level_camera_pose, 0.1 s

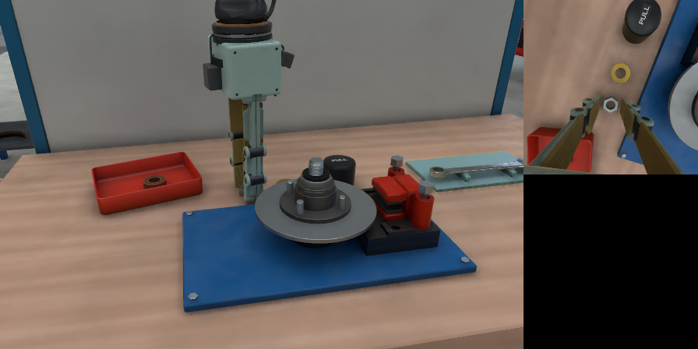R -33 344 676, -1 100 0, 36 0 -93, 46. Camera 372, -1 44 90, 100 3 0
R492586419499600500536500407046

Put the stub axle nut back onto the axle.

R492586419499600500536500407005
